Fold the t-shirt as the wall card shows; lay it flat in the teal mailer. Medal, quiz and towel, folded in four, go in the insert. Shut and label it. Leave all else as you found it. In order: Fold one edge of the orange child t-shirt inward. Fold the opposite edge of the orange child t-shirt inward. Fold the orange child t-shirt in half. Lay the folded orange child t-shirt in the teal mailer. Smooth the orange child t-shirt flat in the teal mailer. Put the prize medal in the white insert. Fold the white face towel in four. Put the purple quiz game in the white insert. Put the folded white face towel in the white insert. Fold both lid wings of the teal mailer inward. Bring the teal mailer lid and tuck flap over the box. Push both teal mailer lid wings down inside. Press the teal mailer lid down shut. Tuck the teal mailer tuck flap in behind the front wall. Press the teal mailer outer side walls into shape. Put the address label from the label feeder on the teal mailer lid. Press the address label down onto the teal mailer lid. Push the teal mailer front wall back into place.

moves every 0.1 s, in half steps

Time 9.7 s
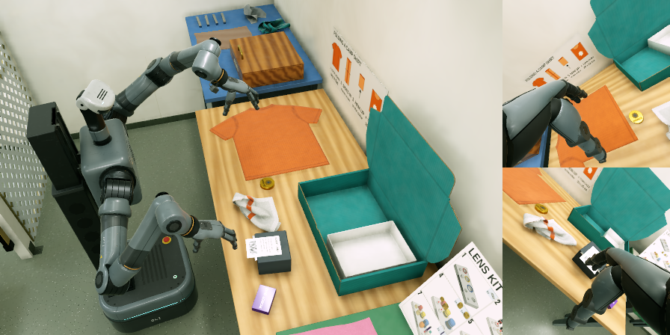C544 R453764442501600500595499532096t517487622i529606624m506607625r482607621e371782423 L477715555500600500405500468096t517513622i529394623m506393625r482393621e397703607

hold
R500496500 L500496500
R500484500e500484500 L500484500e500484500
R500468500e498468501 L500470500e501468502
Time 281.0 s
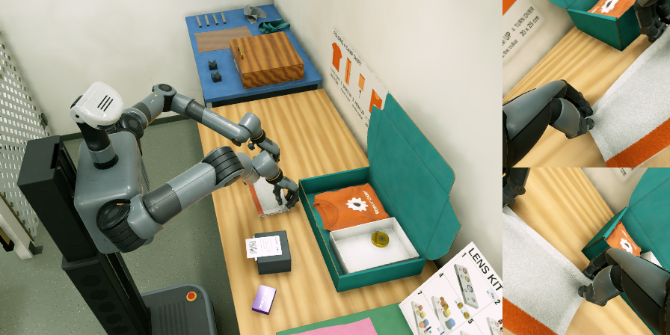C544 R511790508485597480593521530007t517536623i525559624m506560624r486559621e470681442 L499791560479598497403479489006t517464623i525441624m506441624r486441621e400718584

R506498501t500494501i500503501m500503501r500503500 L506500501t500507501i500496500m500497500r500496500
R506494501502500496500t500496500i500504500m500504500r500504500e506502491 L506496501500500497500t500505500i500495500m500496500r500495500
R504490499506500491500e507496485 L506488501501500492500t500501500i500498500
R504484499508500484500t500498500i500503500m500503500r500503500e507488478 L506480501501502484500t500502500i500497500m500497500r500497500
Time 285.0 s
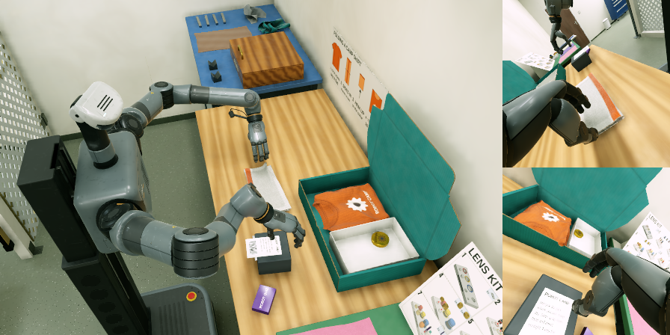C544 R509761445500600501600500496059t517509623i527584625m506585625r484585621e461671368 L489779562503599488478512597042t516482624i526424624m506424625r485424621e400716584

Re499508496 L500500500
hold
hold
R500500500 L499516496
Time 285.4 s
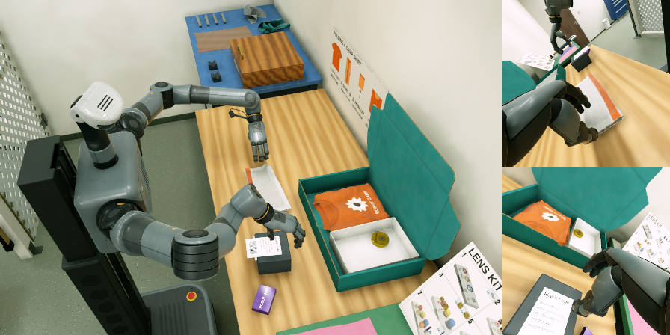C544 R510761445500600500600500496060t517509623i527584625m506585625r484585621e461672367 L489779562502599488478512597042t516482624i526424624m506424625r485424621e400716584

L499532491
L499540488
L499540488499502498500
L500540490
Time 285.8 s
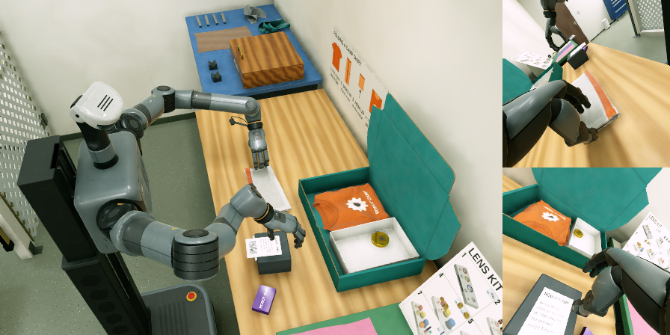C544 R510761445500600500600500496060t517509623i527584625m506585625r484585621e461672367 L488788560503599488479512597042t516482624i526424624m506424625r485424621e401720583

L500536490
L500522493
hold
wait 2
L500500500
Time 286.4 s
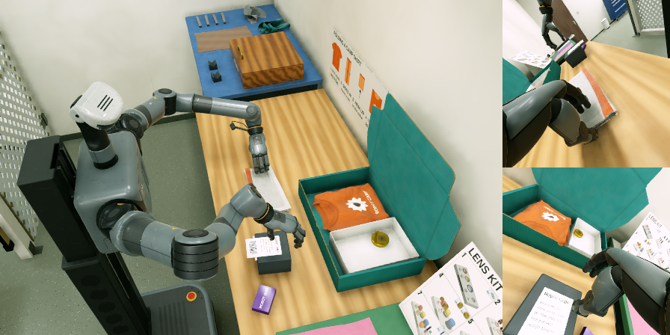C544 R510761445500600500600500496060t517509623i527584625m506585625r484585621e461672367 L489792559503599488479512597042t516482624i526424624m506424625r485424621e401722582

L500504500
L500506500
L500506500
L502506499
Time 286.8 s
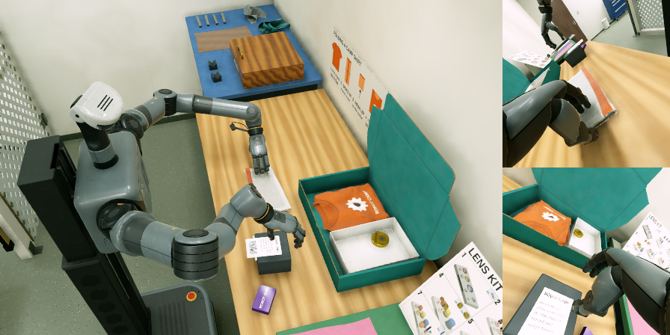C544 R510761445500600500600500496060t517509623i527584625m506585625r484585621e461672367 L489793559503599488479512597042t516482624i526424624m506424625r485424621e402723582

L500506497
L499506498
L499506498
L500506500
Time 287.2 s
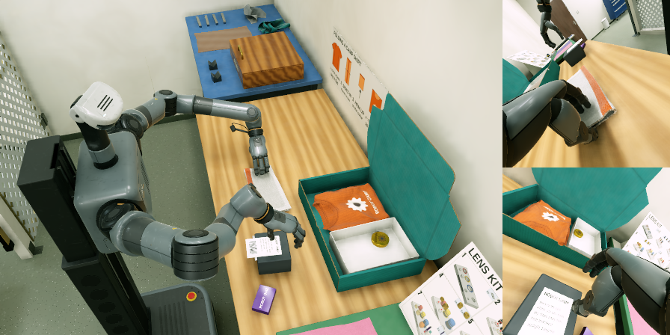C544 R510761445500600500600500496060t517509623i527584625m506585625r484585621e461672367 L489794558503599488479512597042t516482624i526424624m506424625r485424621e402724582

L500506500
L500508500
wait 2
Lt500501500
hold
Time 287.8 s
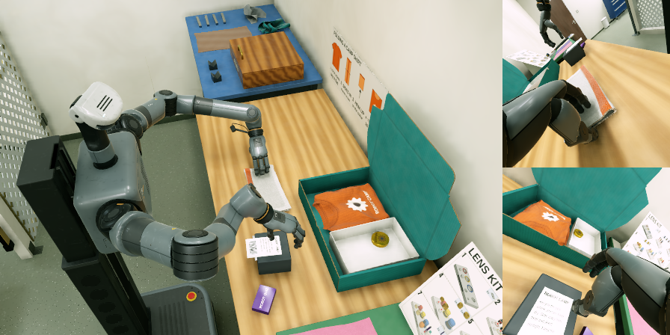C544 R509761445500600500600500496060t517509623i527584625m506585625r484585621e461672368 L489794558503599489479512597041t517482623i526424624m506424625r485424621e402724582

hold
L499506498501500502500
hold
L499506498504500502500
L499506498507500503500m500499500
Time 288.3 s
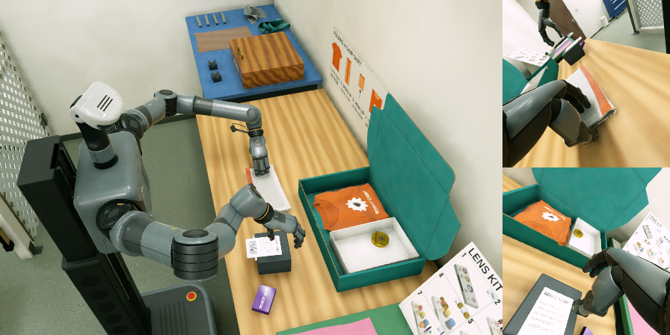C544 R509761445500600500600500496060t517509623i527584625m506585625r484585621e461672368 L489795558502600491479510597042t517482623i526424624m506424625r485424621e402723582

L499506498506500501500t500499500m500501500r500505500
L500506500t501493500i500503500m500502500r501506500
Lt501485498i499507499m500504499
Lt502476495i499513498m500507499r500503500
